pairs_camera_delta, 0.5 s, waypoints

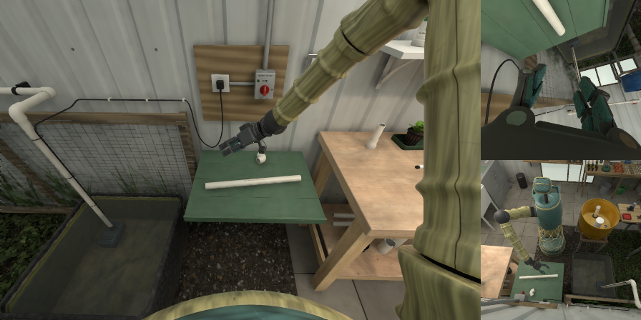R -45 -51 802, -73 35 59, -54 25 -81, 62. Base. Head -9 41. Camera 1496, 0 -75 -66

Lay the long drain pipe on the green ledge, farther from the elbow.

position x=+70 y=+74 z=+100 rotation rx=+11.9 ry=-15.0 rz=-27.4 grip=+1 | base forward=+0 left=+0 turn_left=+0.0 | head pan=+0.1 tilt=+0.0
